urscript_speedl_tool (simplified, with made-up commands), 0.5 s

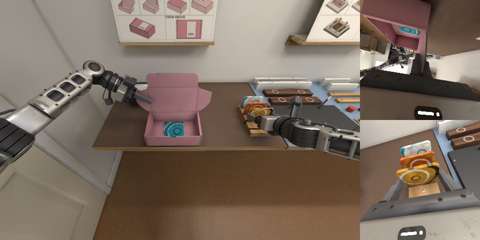R 345 411 408, -2 50 86, 100 0 2, 89. L -124 348 436, 82 57 1, -1 -1 100, 3. Base. Head 0 47. Camera 480, 0 73 68, 100 0 0

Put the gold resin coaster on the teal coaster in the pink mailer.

right: speedl(in_tool([0.102, -0.042, -0.097, -0.02, -0.02, 0.14]), a=5)
right: rq_move(72)
left: speedl(in_tool([0.000, 0.000, 0.000, 0.00, 0.00, 0.00]), a=5)
left: rq_move(255)
set_base([0.000, 0.000, 0.000])
set_head([0.00, 0.00])
